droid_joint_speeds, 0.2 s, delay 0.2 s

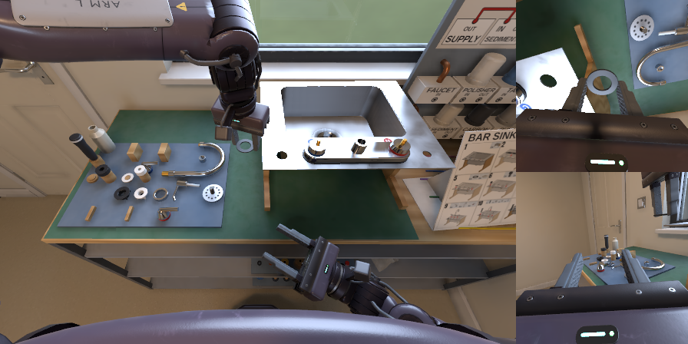R joints -30 62 -38 130 10 34 21, 288 -38 184, 46 86 19, 88 -47 0, 57. L joints 118 18 -109 95 -72 17 -33, 514 29 252, 16 -5 -99, 34 94 1, 45. Torso joints 762. Base. Head 0 53. Camera 129 -1 645, 60 0 -80, 0 -100 0

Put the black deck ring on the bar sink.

[0.01, -0.02, -0.01, -0.01, -0.01, 0.00, -0.01, 0.48, 0.02, -0.46, -0.04, -0.31, 0.10, 0.15, -0.08, 0.68, 0.004, 0.000, 0.000, 0.00, 0.00, 0.00]
